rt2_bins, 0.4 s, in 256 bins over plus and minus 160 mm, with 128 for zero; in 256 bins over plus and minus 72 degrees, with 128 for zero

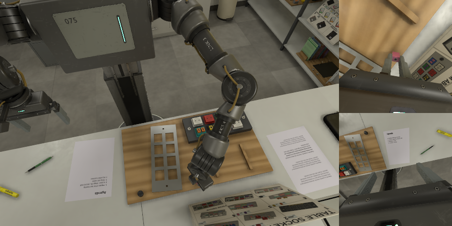R 367 -202 428, 0 0 -100, 0 -100 0, 110. L 547 258 50, 0 0 -100, 94 34 0, 19. Base. Camera 745 130 935, -54 7 -84, 20 98 -4

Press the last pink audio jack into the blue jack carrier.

0 128 128 128 128 128 128 0 122 133 176 128 128 127 234 128 128 128
